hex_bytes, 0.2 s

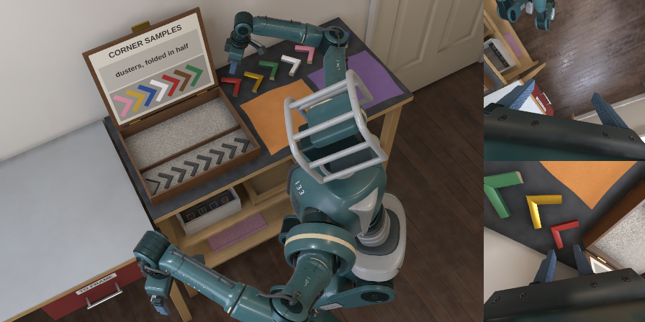R -138 1409 1369, -24 97 4, -19 -1 -98, 34. L -263 1215 475, 0 100 0, -19 0 -98, 110. Base. Camera 1521, -6 83 56, 100 8 0

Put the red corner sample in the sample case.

81F75C8157E8888800B01800800800800800800000800800800
